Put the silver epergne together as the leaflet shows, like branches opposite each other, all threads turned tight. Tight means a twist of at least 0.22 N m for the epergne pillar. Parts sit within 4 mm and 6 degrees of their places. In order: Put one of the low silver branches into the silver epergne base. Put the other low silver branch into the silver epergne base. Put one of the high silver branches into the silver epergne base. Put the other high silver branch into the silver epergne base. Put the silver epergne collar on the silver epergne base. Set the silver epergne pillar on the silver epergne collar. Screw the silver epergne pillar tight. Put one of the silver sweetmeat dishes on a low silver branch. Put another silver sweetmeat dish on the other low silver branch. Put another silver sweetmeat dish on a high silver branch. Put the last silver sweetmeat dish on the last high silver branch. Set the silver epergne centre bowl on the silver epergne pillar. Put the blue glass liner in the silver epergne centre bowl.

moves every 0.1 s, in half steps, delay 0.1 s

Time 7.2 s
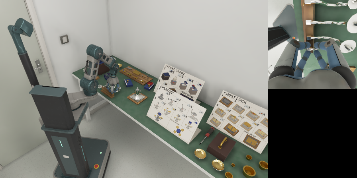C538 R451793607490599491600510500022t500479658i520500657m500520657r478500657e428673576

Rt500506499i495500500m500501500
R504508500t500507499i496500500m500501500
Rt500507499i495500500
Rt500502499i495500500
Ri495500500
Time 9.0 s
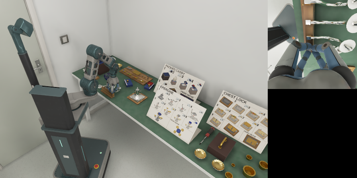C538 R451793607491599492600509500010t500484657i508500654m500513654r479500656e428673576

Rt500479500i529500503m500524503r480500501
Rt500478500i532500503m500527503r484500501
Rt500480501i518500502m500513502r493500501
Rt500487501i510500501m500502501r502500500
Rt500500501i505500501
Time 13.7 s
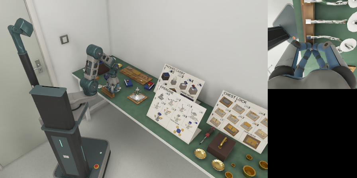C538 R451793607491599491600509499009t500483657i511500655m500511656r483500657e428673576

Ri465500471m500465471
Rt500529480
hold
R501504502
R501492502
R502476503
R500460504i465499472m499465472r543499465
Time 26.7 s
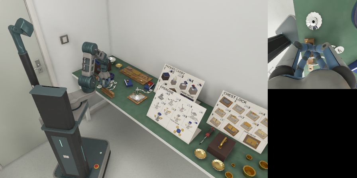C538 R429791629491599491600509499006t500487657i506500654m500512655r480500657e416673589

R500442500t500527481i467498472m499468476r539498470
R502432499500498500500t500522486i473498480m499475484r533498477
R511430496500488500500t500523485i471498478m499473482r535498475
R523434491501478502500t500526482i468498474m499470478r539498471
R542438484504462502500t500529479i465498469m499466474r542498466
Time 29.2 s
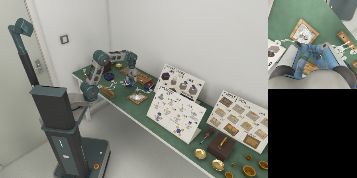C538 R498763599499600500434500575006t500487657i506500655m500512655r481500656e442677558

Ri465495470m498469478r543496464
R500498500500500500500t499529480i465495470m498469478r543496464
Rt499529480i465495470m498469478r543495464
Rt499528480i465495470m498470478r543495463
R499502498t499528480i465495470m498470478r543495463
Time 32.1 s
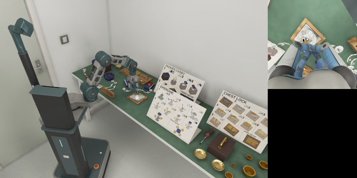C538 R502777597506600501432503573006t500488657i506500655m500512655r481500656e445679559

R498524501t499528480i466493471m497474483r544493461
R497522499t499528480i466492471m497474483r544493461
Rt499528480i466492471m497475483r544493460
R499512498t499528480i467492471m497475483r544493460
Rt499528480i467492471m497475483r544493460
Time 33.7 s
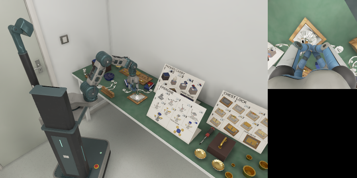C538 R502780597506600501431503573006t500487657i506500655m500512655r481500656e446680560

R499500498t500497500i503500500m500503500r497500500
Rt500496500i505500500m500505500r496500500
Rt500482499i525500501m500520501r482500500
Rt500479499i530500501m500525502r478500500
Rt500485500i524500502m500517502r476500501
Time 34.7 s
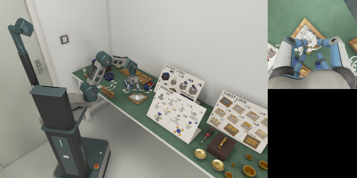C538 R502780597506600501432503573049t500466657i534500657m500534657r456500657e446680560

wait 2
Rr503500499
Rr503500499
Rr504500499
hold
R500498500r503500500
R500484500
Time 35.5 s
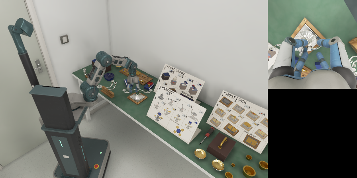C538 R502780597506600501432503573048t500467657i534500657m500534657r467500657e446680560

R500470500
R499464503499500505500r499500500
R500470504497498511500r498500500
R500484504
hold
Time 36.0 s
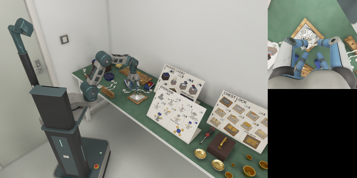C538 R502773598501600500431501573048t500467657i534500657m500534657r467500657e446680560

hold
R500500500
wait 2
Rt500505500i496500500m500496500r505500500
hold
Rt500505500i496500500m500496500
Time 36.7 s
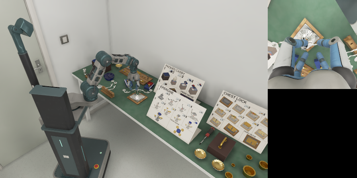C538 R501773598501600500431501572047t500468657i533500657m500533657r467500657e446680560

Rt500505500i496500500m500496500r505500500
Rt500505500i496500500m500496500r505500500
Rt500505500i496500500m500496500
Rt500505500i496500500m500496500r505500500
Rt500505500i496500500m500496500r505500500
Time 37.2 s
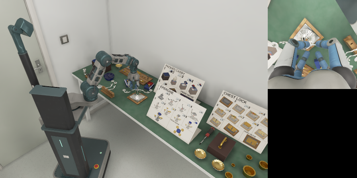C538 R501773598501600500431501572032t500476657i527500657m500527657r475500657e446680560

Rt500505500i496500500m500496500r505500500
Rt500505500i496500500m500496500r505500500
Rt500505500i496500500m500496500r505500500
Rt500505500i496500500m500496500r505500500
Rt500505500i496500500m500496500r505500500
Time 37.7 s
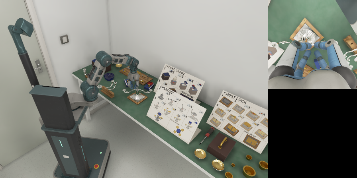C538 R501773598501600500431501572019t500484658i522500657m500521657r482500657e446680560

Rt500505500i496500500m500496500r505500500
Rt500505500i496500500m500496500r505500500
Rt500506500i496500500m500496500r505500500
Ri496500500m500496500r506500499
Ri496500500m500496500r507500499
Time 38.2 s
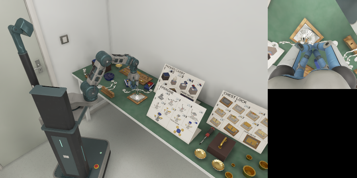C538 R501773598501600500431501572006t500490658i516500657m500516657r487500658e446680560

R500504500i495500500m500496500
R500510500501500502500i495500500m500495500
R500516500i494500500m500495500
R500518500i493500499m500494500e508510498
R500518500t500505497i495500497m500496498
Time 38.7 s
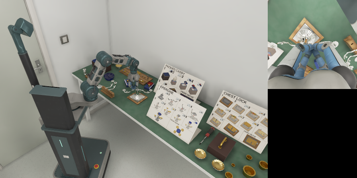C538 R501775598500600500431500572002t500491659i513500659m500512658r488500660e447680560

R500516500t500506496i492500496m500493496r510500495
R501512502i493500496m500494496
hold
Ri493500496m500494497
R497506499498500501500
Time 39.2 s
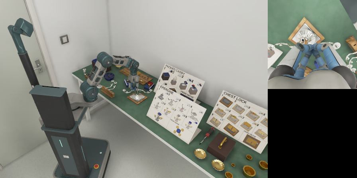C538 R502778598500600501431500572001t500491659i512500659m500511658r489500659e448682560

Rr508500496
Rt500505497
R497494499t500503497i495500497m500496497r506500496
R498474501t500494499i503500499m500504499r497500498
R498452501500500500500t500486499i511500499m500512499r487500498
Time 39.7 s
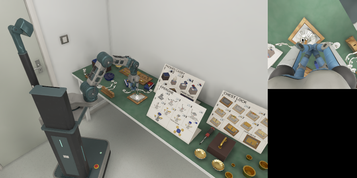C538 R501778598500600500431500572001t500490658i512500658m500511658r489500659e448682560

R497438502501502497500t500484500i513500500m500514500r485500499
R486444504504506495500i510500500r488500500
R470464509507510491500t500495500r494500500
R444482515511520487500t500499500m500502500
R417492522516530481500r501500500
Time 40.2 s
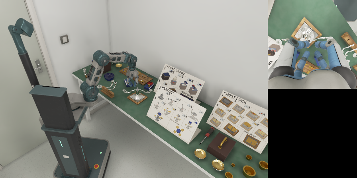C538 R498765599504600503434501575032t500474657i525500658m500524658r474500658e441676557

R396500525518538480500t500501500r501500500
R384510528518542487500
R381520532509542499500
R384530532498544515500t500501500i499500500r501500500e480496517
R390538534489542528500e504502546
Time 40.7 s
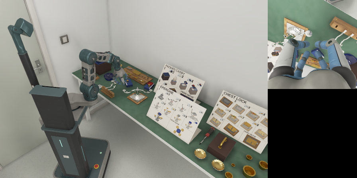C538 R472766607520597512463496593031t500475657i525500657m500525657r475500658e420669548

R397544531481540535500
R416548527478534534500
R438550521481526527500
R461552512488516519500
R480556505493508511500
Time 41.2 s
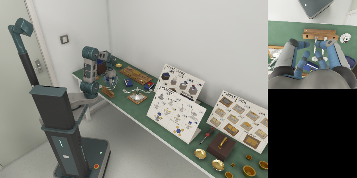C538 R447778614497600494496505600031t500475657i524500657m500525657r475500657e423671564

R492554502
R497546502
R498538501
R500530500
R502520499
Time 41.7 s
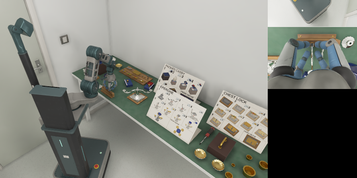C538 R444791615491599491500509600031t500475657i524500657m500525657r475500657e428675575

R501510497
hold
Ri501500500
hold
Rt500504501i496500501m500495500r505500500
R500506500
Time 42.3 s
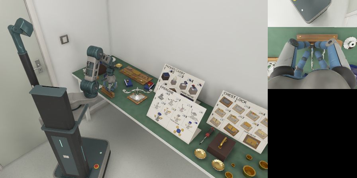C538 R444793615491599491500509600030t500476657i524500657m500525657r476500657e428675576

Rm500495500r505500500
Rt500506500i494500500m500495500r505500500
Rt500507499i493500499m500495500r505500500
Rt500507499m500495500r505500500
Rt500501499i498500499m500495500r505500500
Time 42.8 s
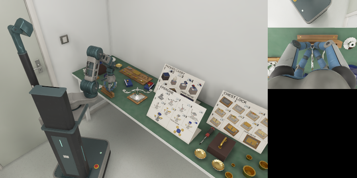C538 R444792614491599491500509600018t500481658i520500658m500517658r483500658e428675576

Rt500503499i497500499m500499500r501500500
Rt500514493i480500490m500483490r517500490
Rt500525485i464500476m500467476r533500476
Rt500532478i455500464m500458464r542500464
Rm500464470r537500469
Rm500466472r534500472
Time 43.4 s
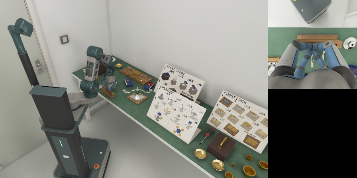C538 R444793614491599491500509600007t500484656i517500657m500509654r491500654e428675576

Rt500529480
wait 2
R502492503
R500476504
R500458504i457499464m501466472r534499472
R502450503i457499464m501466472r534499472
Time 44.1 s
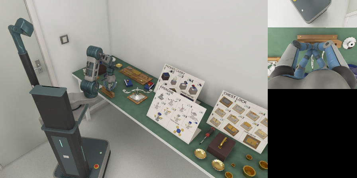C538 R444791614491599491500509600006t500484656i516500657m500509654r491500654e427675574

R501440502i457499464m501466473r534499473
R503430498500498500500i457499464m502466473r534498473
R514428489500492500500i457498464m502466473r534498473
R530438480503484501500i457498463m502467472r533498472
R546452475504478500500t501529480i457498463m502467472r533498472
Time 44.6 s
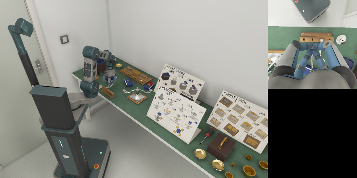C538 R445774614492599492497508600006t500484656i516500657m500509654r491500654e423671565

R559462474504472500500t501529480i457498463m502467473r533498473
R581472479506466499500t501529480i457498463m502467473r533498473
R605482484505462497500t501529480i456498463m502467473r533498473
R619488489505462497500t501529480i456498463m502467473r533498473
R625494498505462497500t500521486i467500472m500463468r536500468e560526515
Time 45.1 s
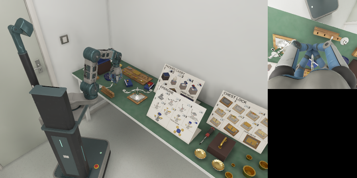C538 R464765608494600495470503595000t500491652i508500653m500510655r490500655e427671559

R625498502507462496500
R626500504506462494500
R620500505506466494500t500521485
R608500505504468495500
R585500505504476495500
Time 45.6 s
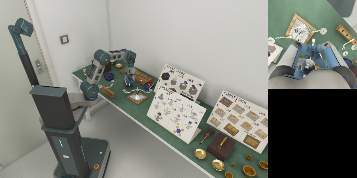C538 R497764608497600498439500580000t500491653i509500653m500510655r491500655e444680565

R557500505502484496500t500517489i473500479m500469476r530500476
R526500505502492496500t500511493i480500486m500477483r523500483
Rt500506497i488500492m500485490r515500490
Rt500499500i496500497m500493495r506500495
Rt500494503i505500502m500502501r497500501
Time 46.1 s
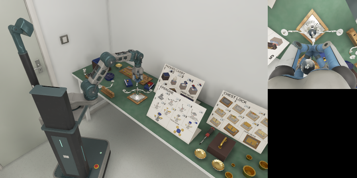C538 R510764608499600500429499571001t500490653i509500653m500510655r491500655e452685568

R500500500t500494503i505500502m500503501r497500501
Rt500496502
Rt500505497i493500496m500492495r508500495
Rt500517489i475500483m500474482r525500482
Rt500525483i464500471m500464470r536500470
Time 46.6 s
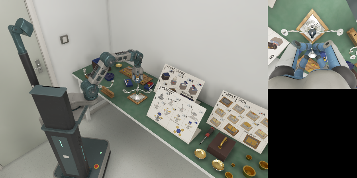C538 R510764608500600500429500571009t500485655i514500655m500513655r488500655e452685567

Rt500519488i470500477m500470476r530500476e505508492
Rm500470476r530500476e510520485
Rt500495505i511500505m500505505r490500505e512526481
Re512530481
R501500502500500500500t500497504m500503504e510534485
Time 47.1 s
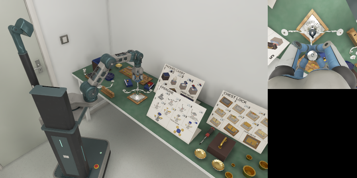C538 R510764608500600500429500571001t500489654i510500653m500509654r491500653e453689565

Rt500502501i504500502m500497501r496500502e508540486
R500500500t500504500i502500501m500495500e508544486
Rt500505500m500494500e505534490
Rt500505500m500495500
Rt500505500
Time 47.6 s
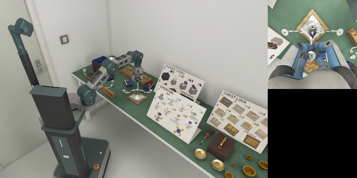C538 R510764608500600500429500571000t500489657i519500657m500509658r482500658e455698562

Rt500510495i484500493m500484491r517500492
Rt500503500i497500500m500498499r504500500
R498496504i497500501m500498499r504500501 B500500500
R495490510t500501499i498500501r498500500
R493484516t500501499i496500501
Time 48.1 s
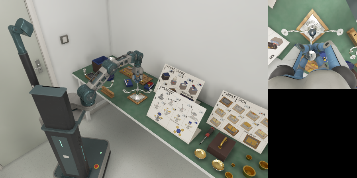C538 R510764608500600500429500571000t500492659i516500657m500508659r485500658e455699562

R490480518500502500500i495500500
R482480520500506500500i494500499
R470484520500512500500i493500499
R458490520500518500500i492500498
R452496517500522500500t500506497i491500496m500491496r505500498
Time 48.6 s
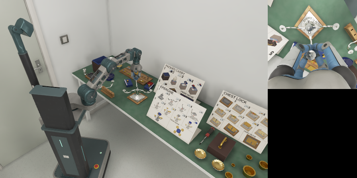C538 R506759613500600500433500574000t500491659i514500659m500509659r483500657e453697564

R448500515501526502500t500518489i473500483m500473483r523500487
R447502513501528502500t500528480i459500467m500460466r537500473
R447502513501526502500t500531475i455500459m500455457r539500467e475490489
R446502511500526500500m500456458
R447504509498526501500t500530477m500456459
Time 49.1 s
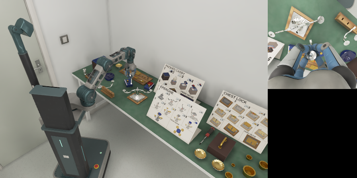C538 R492759618500600501452499588000t500494657i511500658m500506658r489500655e446692562

R446504507499526503500
R446502504501524502500
R447502497501522502500
R450502495500520500500
R462504495500514500500
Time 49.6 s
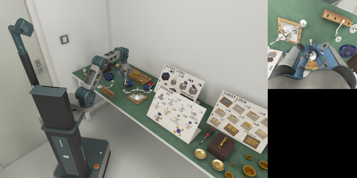C538 R478760619500600501473499596000t500494657i511500658m500506658r489500655e438688559

R471502494501510502500r537500469
R474502492501508502500
R474502492500508500500
R476502491498508501500
R475502489498506501500
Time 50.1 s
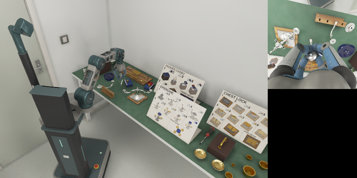C538 R470761617500600501484499599000t500494657i511500658m500506658r489500655e433685556

R475502489501506502500
R475500489501506502500
R476502487500506500500
R477502486500506500500
R477502486500506500500
